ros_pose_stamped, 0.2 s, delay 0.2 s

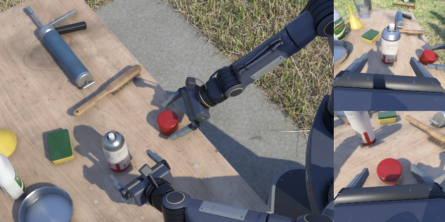R 609 18 38, 76 31 -57, 38 -92 0, 110. L 672 223 112, 66 -62 -42, -69 -73 0, 110. Camera 417 773 1268, 14 -53 -83, -98 -17 -6
right_pose: {position: {x: 0.6093, y: 0.0181, z: 0.0379}, orientation: {x: -0.870, y: -0.172, z: -0.453, w: 0.089}}
right_gripper: {position: 0.1100}
left_pose: {position: {x: 0.6723, y: 0.2228, z: 0.1116}, orientation: {x: 0.784, y: -0.310, z: 0.500, w: 0.200}}
left_gripper: {position: 0.1100}

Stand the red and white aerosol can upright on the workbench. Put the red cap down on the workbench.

right_pose: {position: {x: 0.5604, y: -0.0027, z: 0.0982}, orientation: {x: -0.870, y: -0.173, z: -0.453, w: 0.089}}
left_pose: {position: {x: 0.6559, y: 0.2380, z: 0.1344}, orientation: {x: 0.784, y: -0.310, z: 0.499, w: 0.201}}
